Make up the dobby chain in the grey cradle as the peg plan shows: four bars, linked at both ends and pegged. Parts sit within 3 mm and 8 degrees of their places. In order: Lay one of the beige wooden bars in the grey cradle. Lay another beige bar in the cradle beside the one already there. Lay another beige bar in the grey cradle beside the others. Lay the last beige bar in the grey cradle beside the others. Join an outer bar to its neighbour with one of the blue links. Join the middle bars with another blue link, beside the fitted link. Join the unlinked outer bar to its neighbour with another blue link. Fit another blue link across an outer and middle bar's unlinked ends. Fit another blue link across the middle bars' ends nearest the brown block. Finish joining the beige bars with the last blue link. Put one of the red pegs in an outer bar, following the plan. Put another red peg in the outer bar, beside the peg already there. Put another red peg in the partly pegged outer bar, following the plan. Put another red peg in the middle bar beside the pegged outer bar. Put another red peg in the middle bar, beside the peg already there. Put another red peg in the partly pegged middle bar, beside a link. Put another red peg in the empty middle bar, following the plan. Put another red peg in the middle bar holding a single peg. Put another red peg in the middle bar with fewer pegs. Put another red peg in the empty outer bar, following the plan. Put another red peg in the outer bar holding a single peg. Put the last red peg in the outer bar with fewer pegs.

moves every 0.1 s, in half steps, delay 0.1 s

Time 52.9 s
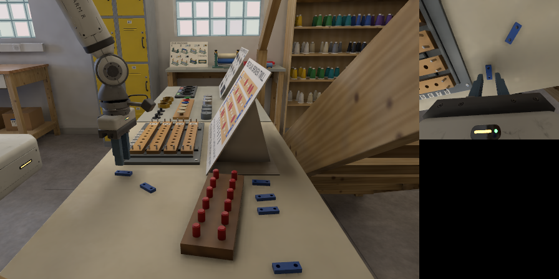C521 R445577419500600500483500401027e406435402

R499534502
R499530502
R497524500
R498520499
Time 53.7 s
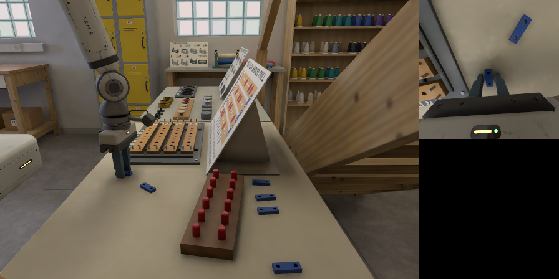C521 R444586419500600500483500401027e413440406

hold
hold
R500500500
hold
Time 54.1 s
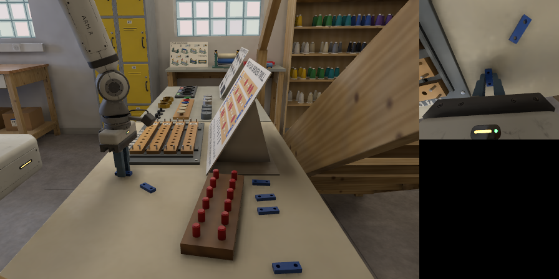C521 R444586419500600500483500401015e413440406

hold
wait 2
R500476500
R500450507
R501430528
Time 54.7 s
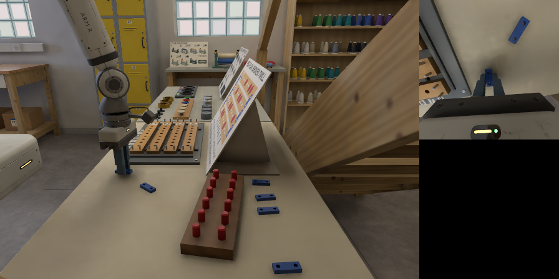C521 R444583419500600500483500401015e412439405

R505426556500498500500
R510444583500496500500
R510466600
R511486608502496501500
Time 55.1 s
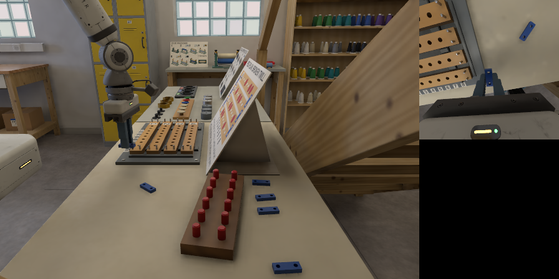C521 R446570432500600500485500401015e401433405

R511496611502496501500
R512500610502496501500
R513500612500496500500
R513500612501496498500
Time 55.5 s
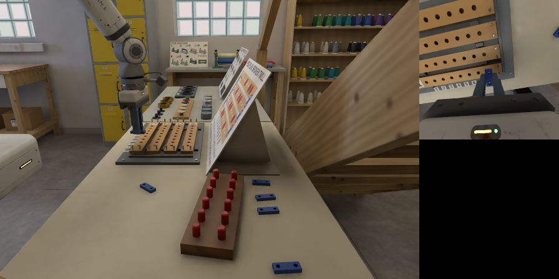C521 R448569455500600499487499401015e402437416

R511500611503496500500
R511500608502496501500
R512500610502496501500
R511500611501496498500
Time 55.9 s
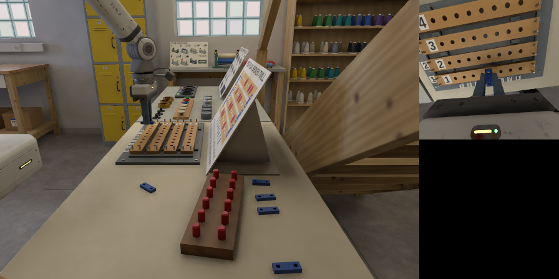C521 R451569479500600499490499400015e404445429

R511500611501494498500
R512500610
R512504607502496501500
R510508593502496501500
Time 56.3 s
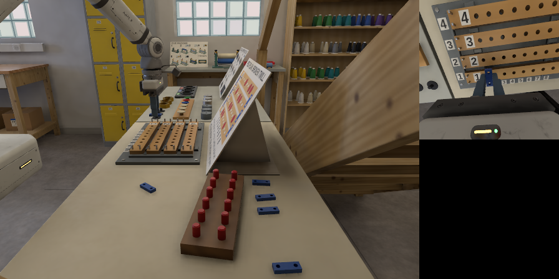C521 R453569502500600499493499400015e406455441

R508512576
R505514544501498498500
R501518516
R500514500
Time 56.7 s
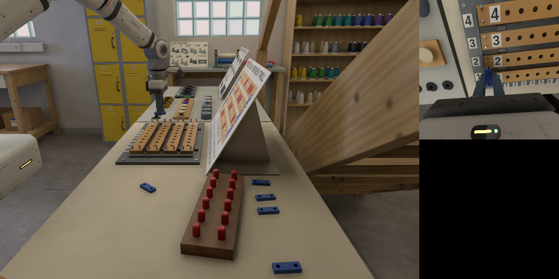C521 R455572516500600499495499400015e408466450

R501508498
hold
hold
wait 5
R500502500
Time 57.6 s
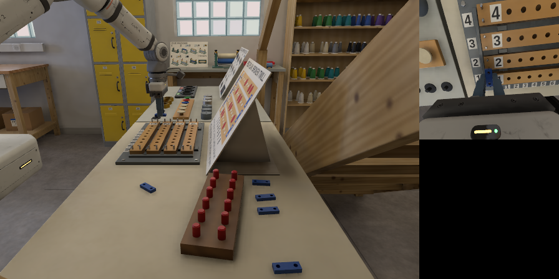C521 R455574515500600500495500400015e408466451

R501506498
R501508498
R501510498
R500510500
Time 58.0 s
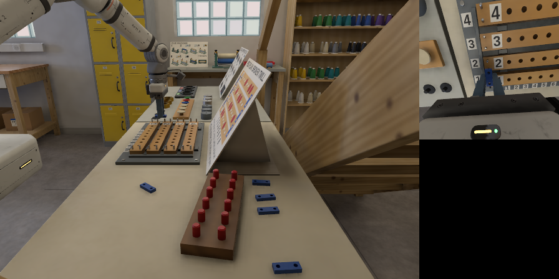C521 R455575515500600500495500400015e408467451

R500510500
R500508500
R500508500
R500510500
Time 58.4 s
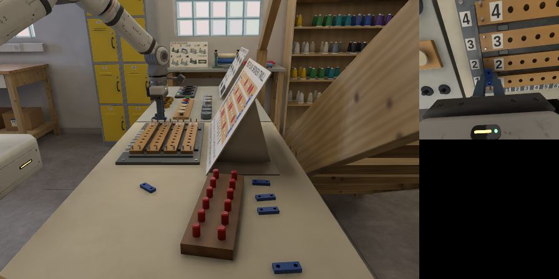C521 R455577515500600500495500400015e409468451

R500510500
R500510500
R500510500
hold
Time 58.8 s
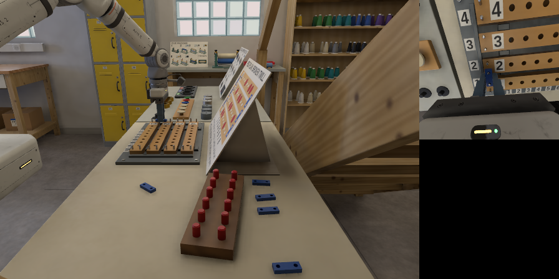C521 R455579515500600500495500400015e409469452

R500502500
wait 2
R500502500500502500515
R500502500500502500507
hold
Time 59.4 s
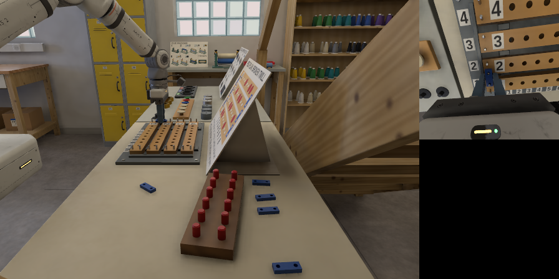C521 R455580515500600500495500400022e409470452

hold
hold
hold
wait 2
R500474497
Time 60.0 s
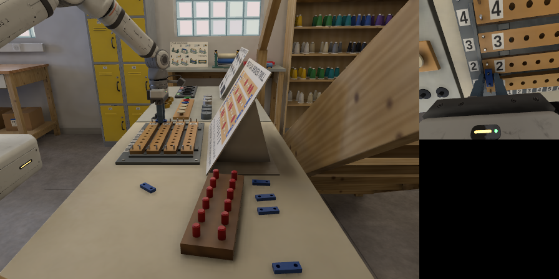C521 R455580515500600500495500400022e409470452

R501452488
R503450452500508500500
R505466414500516500505
R509480392500518500500
